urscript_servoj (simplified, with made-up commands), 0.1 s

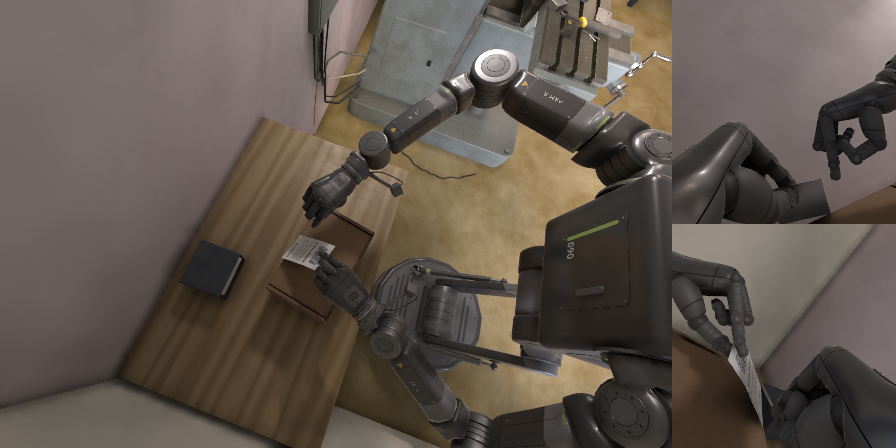R joints 81 32 -102 81 4 10 76, 579 16 175, 29 53 -80, 38 70 61, 0, tips 21 44 81, 17 47 124, 6 44 74, -10 41 66, -22 38 59. L joints 13 27 -27 109 -9 -10 47, 535 92 190, 73 -48 -49, -50 10 -86, 0, tips 15 -39 124, 18 -49 125, 6 -45 62, -10 -43 56, -22 -41 51. Torso joints 336. Base. Camera 520 256 869, 1 -34 -94, -95 -30 10
right: servoj([1.4115, 0.5514, -1.7736, 1.4073, 0.0782, 0.1825, 1.3336])
right: rq_move(255)
right: set_thumb([0.021, 0.044, 0.081])
right: set_index([0.017, 0.047, 0.124])
right: set_middle([0.006, 0.044, 0.074])
right: set_ring([-0.010, 0.041, 0.066])
right: set_little([-0.022, 0.038, 0.059])
left: servoj([0.2185, 0.4649, -0.4669, 1.9004, -0.1510, -0.1788, 0.8183])
left: rq_move(255)
left: set_thumb([0.015, -0.039, 0.124])
left: set_index([0.018, -0.049, 0.125])
left: set_middle([0.006, -0.045, 0.062])
left: set_ring([-0.010, -0.043, 0.056])
left: set_little([-0.022, -0.041, 0.051])
set_torso([0.336])
set_base([0.000, 0.000, 0.0000])

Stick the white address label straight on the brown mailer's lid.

right: servoj([1.3943, 0.5200, -1.7633, 1.3871, 0.0774, 0.1684, 1.3255])
right: set_thumb([0.021, 0.044, 0.080])
right: set_index([0.017, 0.048, 0.125])
right: set_middle([0.007, 0.044, 0.075])
left: servoj([0.1651, 0.4501, -0.4454, 1.8926, -0.1712, -0.1342, 0.8055])
left: set_thumb([0.017, -0.051, 0.120])
left: set_index([0.018, -0.045, 0.123])
left: set_ring([-0.011, -0.044, 0.055])
left: set_little([-0.021, -0.041, 0.052])
